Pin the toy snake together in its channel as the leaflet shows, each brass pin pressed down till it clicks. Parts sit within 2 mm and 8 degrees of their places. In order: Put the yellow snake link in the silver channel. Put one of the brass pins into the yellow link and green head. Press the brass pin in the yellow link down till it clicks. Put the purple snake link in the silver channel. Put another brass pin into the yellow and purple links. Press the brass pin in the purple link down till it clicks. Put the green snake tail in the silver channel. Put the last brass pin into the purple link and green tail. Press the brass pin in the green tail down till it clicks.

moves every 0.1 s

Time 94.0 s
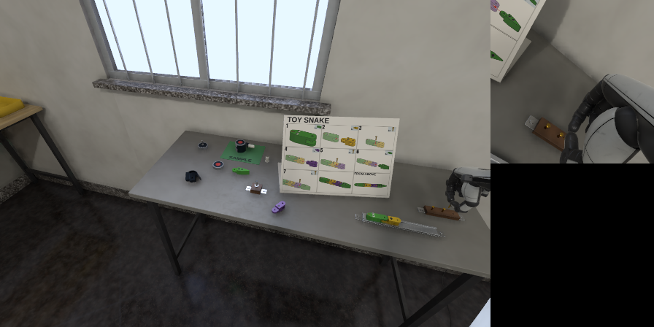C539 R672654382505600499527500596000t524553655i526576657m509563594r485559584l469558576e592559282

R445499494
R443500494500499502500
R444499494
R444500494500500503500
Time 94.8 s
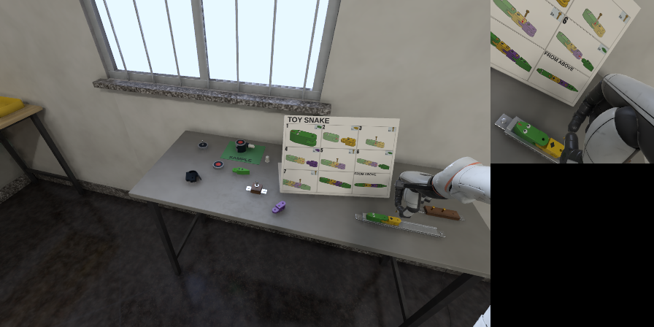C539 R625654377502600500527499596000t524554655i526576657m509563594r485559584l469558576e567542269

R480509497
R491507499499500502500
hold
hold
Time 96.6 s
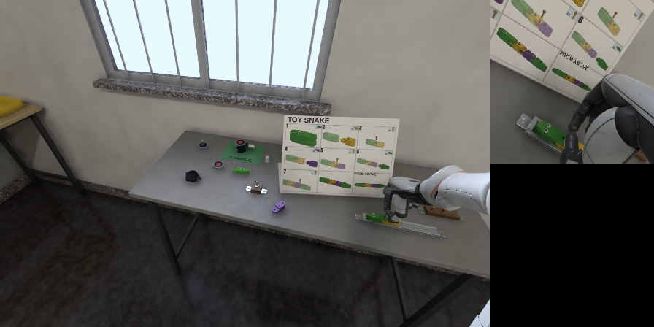C539 R620660377500600500527500596000t524554655i526576657m509563594r485559584l469558576e566542269

R500505499
R499505499
R499505499
R500505499
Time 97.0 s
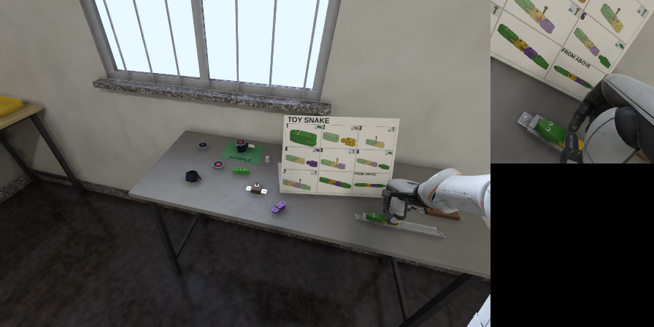C539 R620662377500600500527500596000t524554655i526576657m509563594r485559584l469558576e567543270

R500505499
R500503499
hold
hold
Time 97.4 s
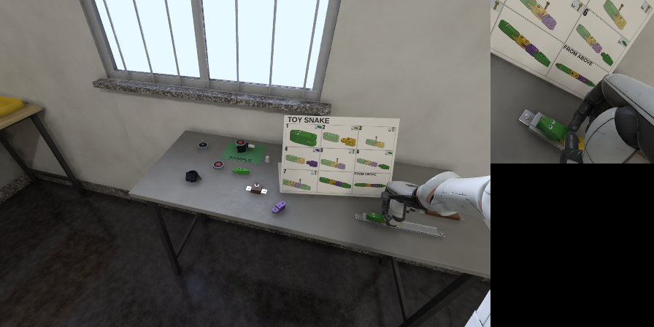C539 R620664376500600500527500596000t524554655i526576657m509563594r485559584l469558576e568543271

hold
Rt500501499i500499499
Rt500501500i500499500
Rt500499500i500501500
Rt500498500i500502500
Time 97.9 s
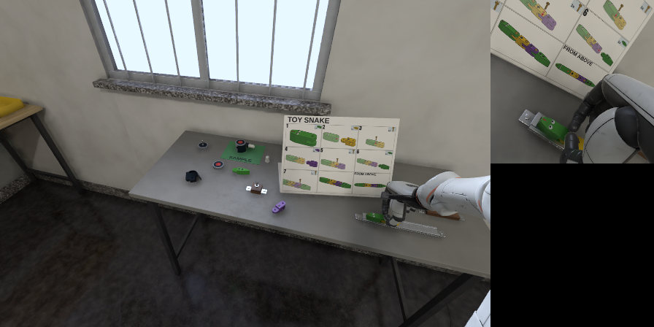C539 R620664376500600500527500596000t524553655i526576657m509563594r485559584l469558576e568543271

Rt500497500i500503500
Rt500495500i499507500m500500503r500499502l500499502
Rt500494500i499508500m500501505r500500503l500500504
Rt500497500m499502505r500501505l500501504
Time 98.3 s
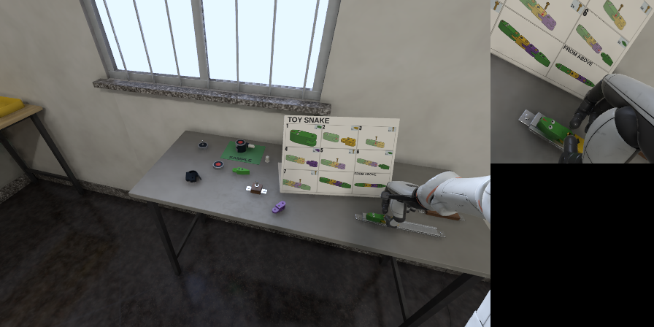C539 R620664377500600500527500596005t524547655i525585657m509563598r486559587l469557579e568543271

Rm499500503r500501504l500500504
Rm500500503r500500503
R500498500m500500503r500499502
R500494501m500500503r500499502l501499501
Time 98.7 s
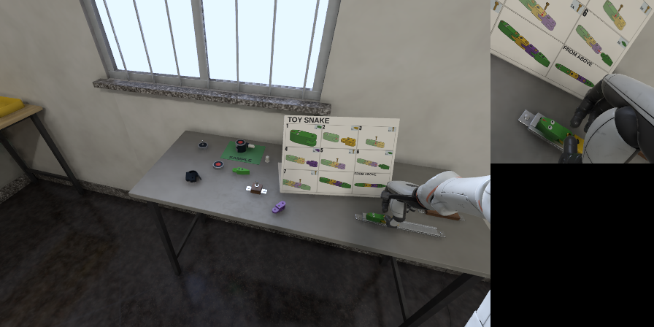C539 R620664377500600500527500596006t524547655i525586657m509563602r486559591l468557582e568543271

R501493504r500499502l501499501
R502495508m500499502l501500501
R502499509m500499502r500499502l501500502
R502501507l501499501
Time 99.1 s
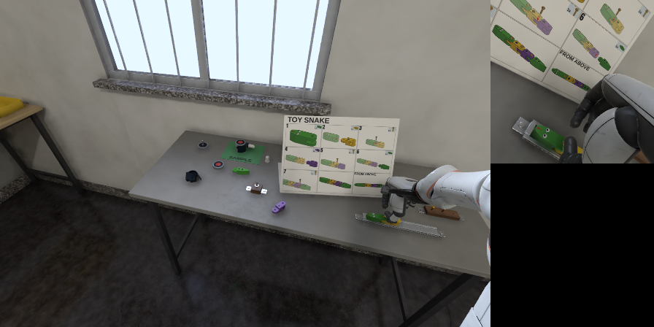C539 R621662380500600500527500596006t524547655i525586657m509562604r486558593l470556584e568544273

R501504504m500500501r500499501l501499501
R500505501m500500501
R499506500
R499508499
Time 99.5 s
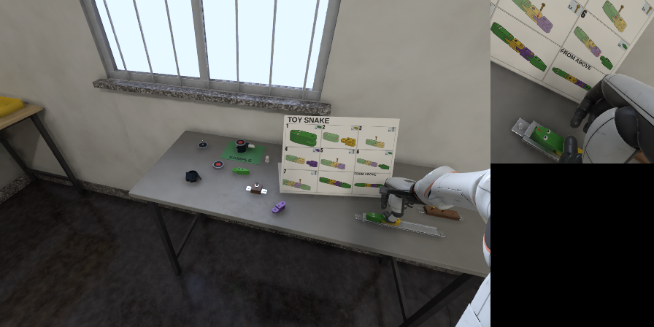C539 R621664381500600500527500596005t524548654i525586657m509562605r486557594l470555585e569545274

R500509499
hold
R499507499
Rt501498503
Rt501497504
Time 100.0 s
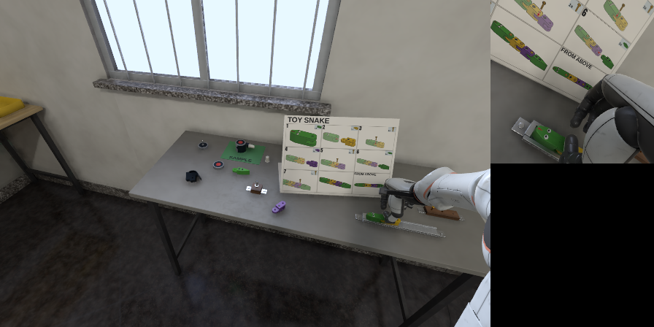C539 R621665381500600500527500596003t524549652i525586657m509562605r486557594l470555585e570545275

R499500499t501490504i499506499
R500489499t500483505i499510499
R497477500501497500500t500482505
R491465500501493500500t499494500i499504500
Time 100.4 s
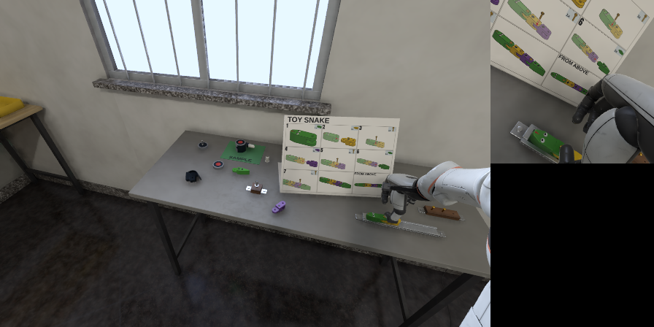C539 R620658381500600501524499597025t524532658i524596656m509562605r486557594l470555585e568544273

R479464500500489500500t499503497
R464472501500486500500
R454482503500485500500
R449490503499485501500t500501500
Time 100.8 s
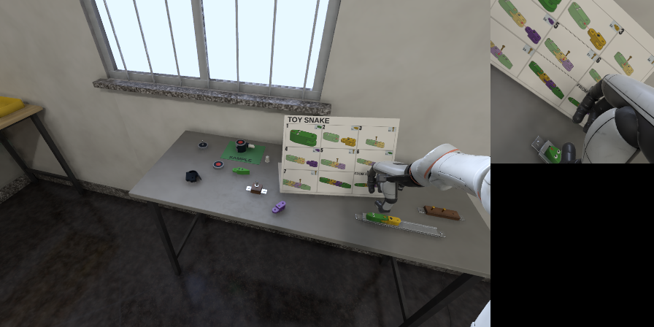C539 R604648383501600501503499600021t524537654i524596656m509562605r486557594l470555585e562540267

R448496503499486501500
R449499504500486501500
R448499503500486501500
R449500503500487501500
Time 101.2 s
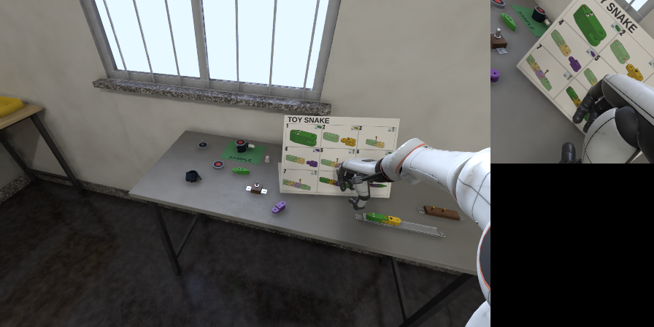C539 R582647384501600500482500598021t524537655i524596656m509562605r486557594l470555585e558539265

R448499503500486501500
R448499503500486502500
R447500503500486502500
R448501503500486501500
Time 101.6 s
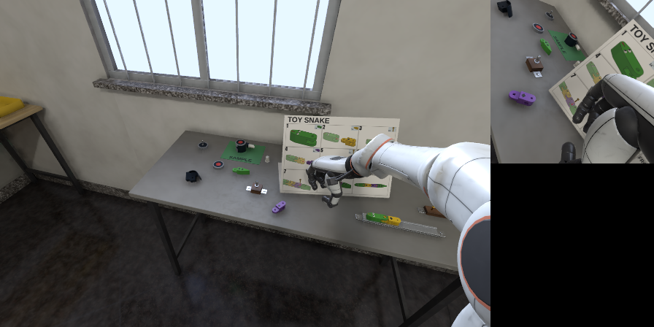C539 R559647386501600500462500592021t524537655i524596656m509562605r486557594l470555585e554539266

R448504503500486501500
R450508503500486501500
R455516503500486502500
R465524502500487502500
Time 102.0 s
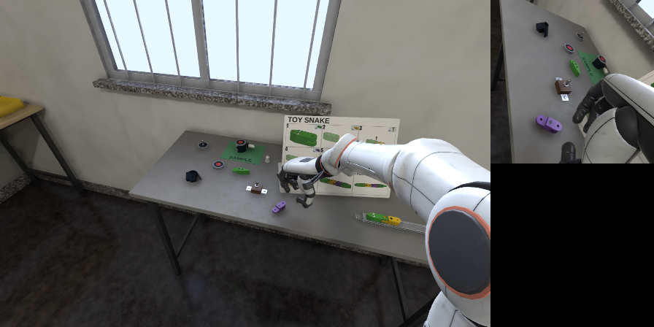C539 R539653387501600500443501582021t524537655i524596656m509562605r486557594l470555585e551540270

R476527501500490502500
R485521501500493501500
R492513500501496501500
R497504499
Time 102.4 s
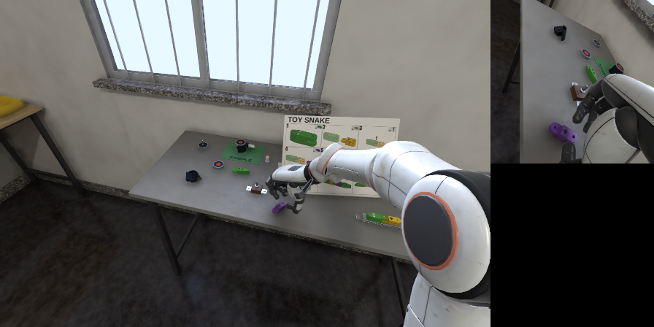C539 R533660388501600500436500577021t524537655i524596656m509562605r486557594l470555585e551543277

hold
hold
hold
hold
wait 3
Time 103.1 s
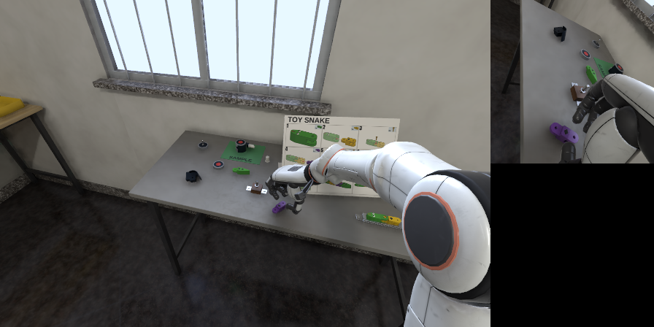C539 R533661388500600500436500577021t524537655i524596656m509562605r486557594l470555585e551543277

R499504501
R497509504
R496514505
R496516505
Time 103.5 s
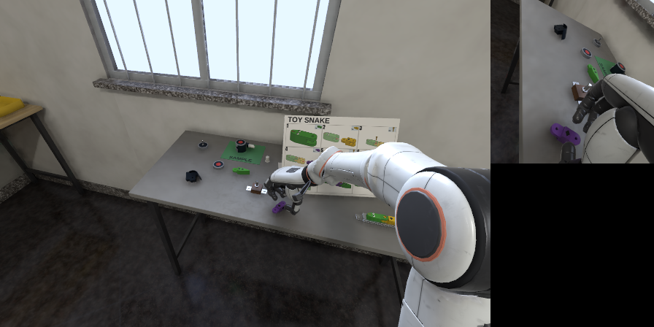C539 R531664389500600500436500577021t524537655i524596656m509562605r486557594l470555585e550544280

R498514503500501500500
R500510500
R501504499
R501501499
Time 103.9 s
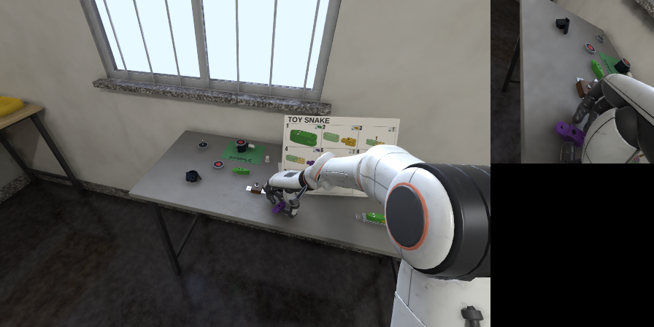C539 R531670390500600500437500577021t524537655i524596656m509562605r486557594l470555585e550546283

hold
Rt500503500i500497500
Rt501505500i501495500
hold
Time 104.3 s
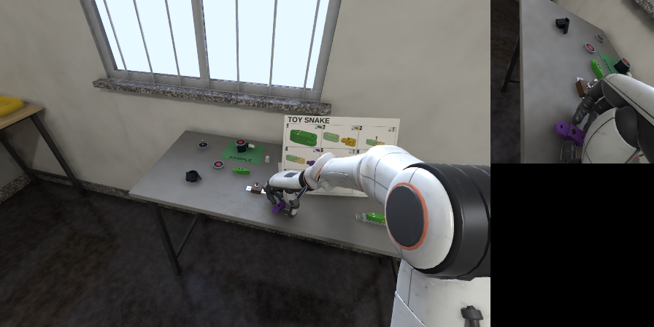C539 R531670390500600500437500577017t524539655i524593656m509562605r486557594l470555585e550546283

Ri500495500
Rt500502500i500495500
Ri501495500
Rt500503500i501495500
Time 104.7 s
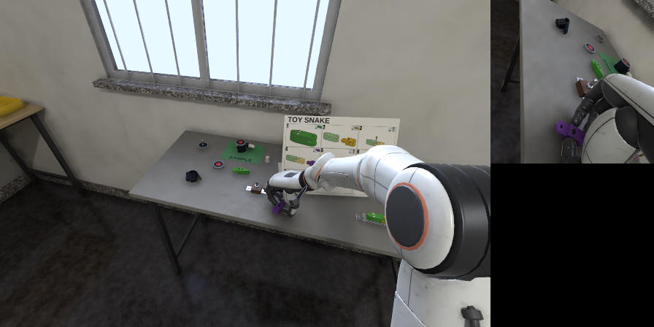C539 R531670390500600500437500577010t524543655i525588657m509562605r486557594l470555585e550546283

Rt500503500i501495500
Rt500504500i500495500
Rt500500499i500499499
Rt500503498i500497498m500500498r500500498l500501498
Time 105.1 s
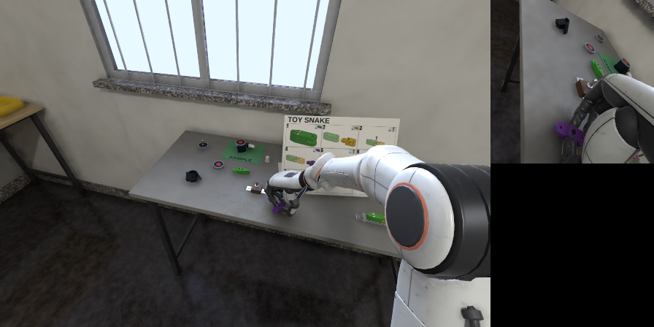C539 R531670391500600500437500577007t524545655i525584657m509562605r486557594l470555585e550546283

Rt501506497i501495497m500499495r500500496l501500496
Rt501507497i501494497r500500496l501501496
Rt501508498i501492497m500500495r500500496l501501496
Rm500500495r500500496l501501496
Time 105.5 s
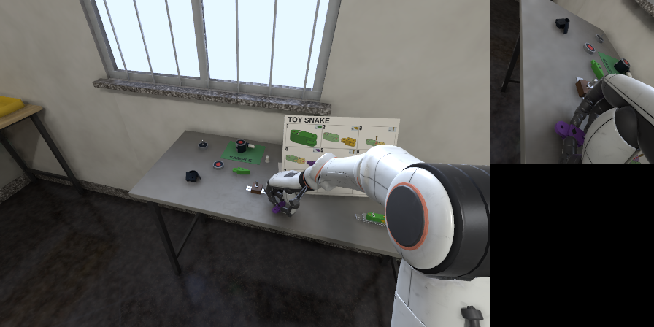C539 R531670390500600500437500577005t525546654i526583656m509561600r486557589l470556580e550546283

Rm500500496r500501496
Rm500500496r500501496l500501497
R500497498m500500496r500501496l500501497
R500491498m500500496r500501496l500501497
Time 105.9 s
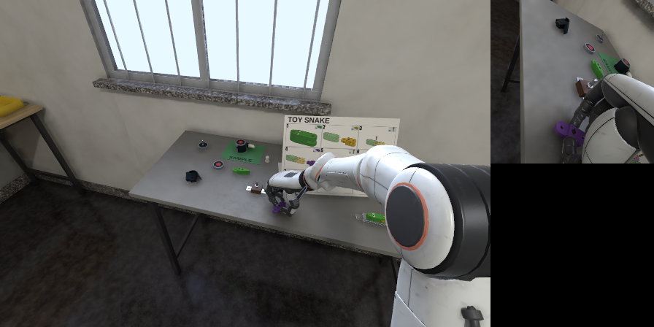C539 R531669390500600500437500577005t525546654i525583657m509561594r486558584l470558576e550546283

R501482499m500501496r499501497l500501497
R506469499500503499500
R513461497499507499500m500502498r499502498l500501499
R524460494499511499500
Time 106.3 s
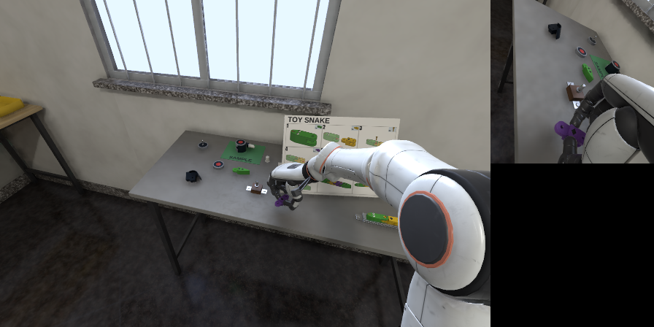C539 R533658390501600500441501581006t525546654i525583657m509563590r486559581l469559573e550542276

R536465493498513499500
R545477491498513499500
R550488490498512499500
R552496490498511498500
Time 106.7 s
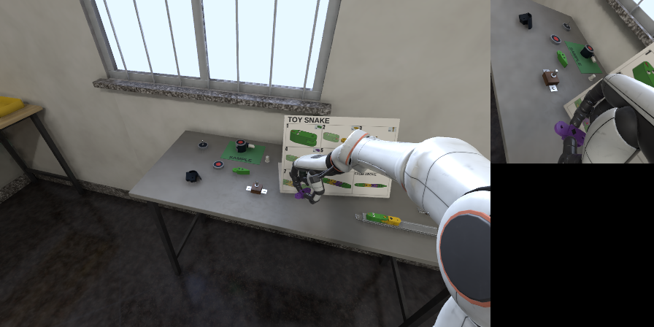C539 R552648387501600498457503590006t525546654i525583657m509564589r485560580l469559573e552539268

R554499490498511498500
R554500489498511498500
R554499489498511498500
R553499489498511498500
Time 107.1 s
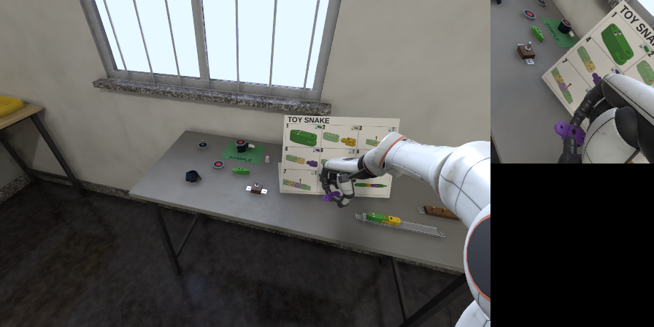C539 R575647383502600495473505596006t525546654i525583657m509564589r485560580l469559573e556539266

R554500489498511498500
R554500489498511498500
R553500490498511499500
R553500490498511499500
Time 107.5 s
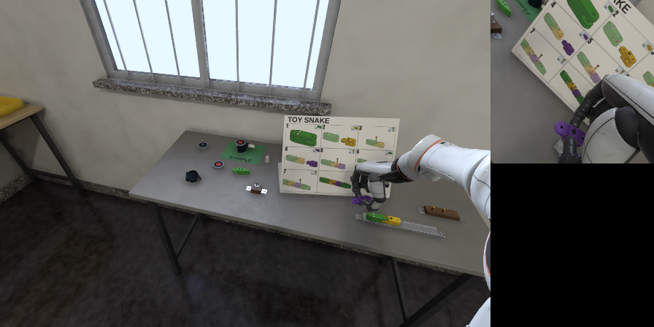C539 R598647378501600492489508599006t525546654i525583657m509564589r485560580l469559573e561540267

R554500490498512498500
R554501489498512498500
R554503489498512498500
R552510490498512499500
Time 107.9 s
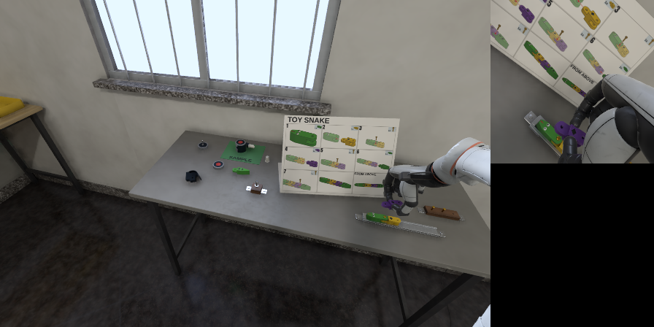C539 R621648374500599489507511599006t525546654i525583657m509564589r485560580l469559573e567542269

R548518491498512499500
R539526492498511499500
R530530494498509498500
R520526496499507498500
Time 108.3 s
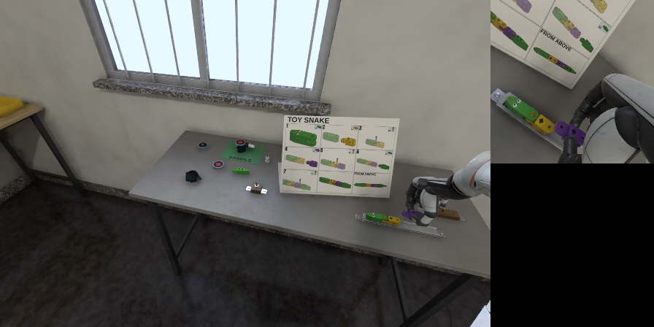C539 R638658371498599486523514596006t525546654i525583657m509564589r485560580l469559573e576547275

R513519497500505498500
R505509498
hold
R499499500
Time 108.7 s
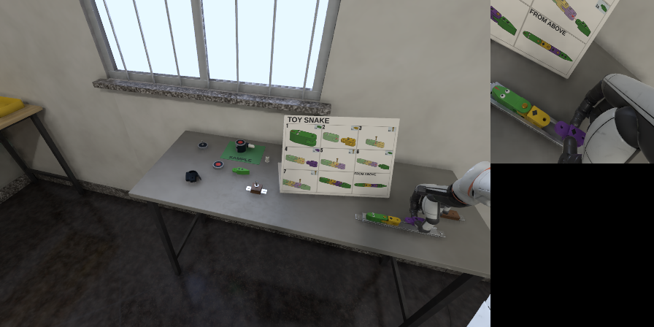C539 R642664370498599486528514595006t525546654i525583657m509564589r485560580l469559573e578548276

hold
hold
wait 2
R499499500
hold
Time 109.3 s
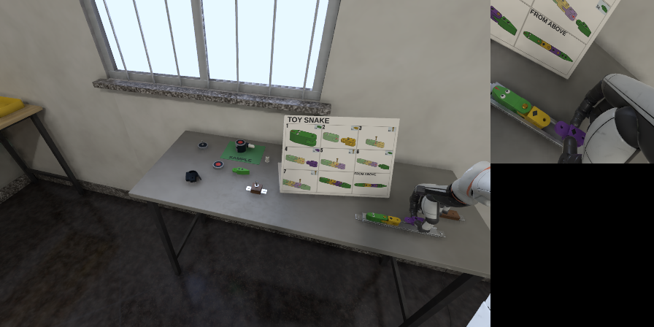C539 R642664370499599486528514595006t525546654i525583657m509564589r485560580l469559573e578548276

hold
hold
R499501499
R499503499500500501500
R498504499
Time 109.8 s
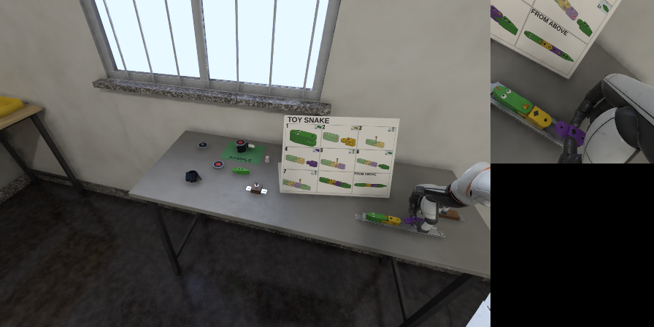C539 R641664370498599486527514595006t525546654i525583657m509564589r485560580l469559573e578549277

R498504499
R498505499
R499505500
R499504501
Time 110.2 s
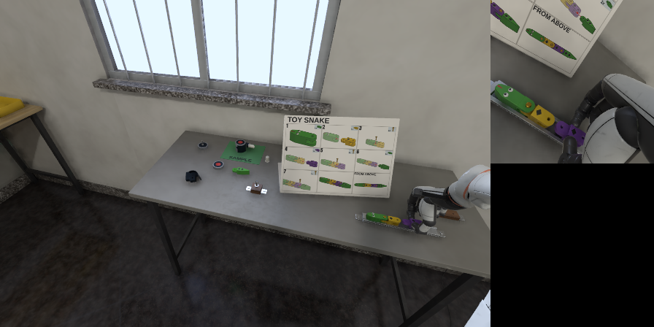C539 R641667370498599486527514595006t525546654i525583657m509564589r485560580l469559573e578549277

R499501502
R500500502502500500500
R500499500505500499500
R499500498508500498500
